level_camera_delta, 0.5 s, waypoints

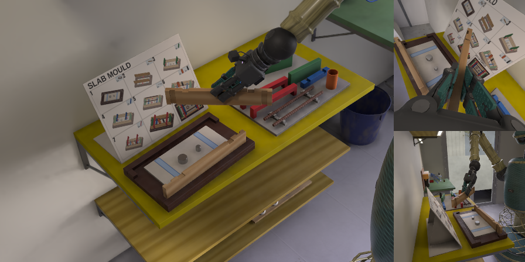R 5 957 1200, -71 70 8, 11 1 99, 15. Base. Camera 1141, -5 68 73, 100 7 0

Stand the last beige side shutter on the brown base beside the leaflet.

R415523467500435500485 B500500500
